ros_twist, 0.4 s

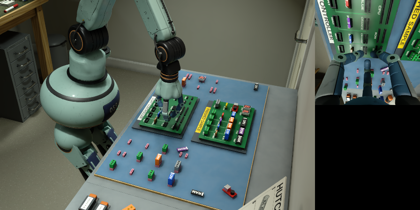R 354 -144 936, -1 1 -100, 91 -41 -1, 18, tips 0 -19 146, 14 8 146, -14 8 146. Base. Camera 677 -1129 1684, -29 78 -56, 94 35 1

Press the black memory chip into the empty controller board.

twist: {linear: {x: 0.128, y: -0.191, z: 0.000}, angular: {x: -0.01, y: 0.00, z: -1.14}}
gripper: {position: 0.028}
thumb: {thumb_x: 0.000, thumb_y: 0.000, thumb_z: 0.000}
index: {index_x: 0.000, index_y: 0.000, index_z: 0.000}
middle: {middle_x: 0.000, middle_y: 0.000, middle_z: 0.000}
cmd_vel: {linear: {x: 0.000, y: 0.000}, angular: {z: 0.000}}
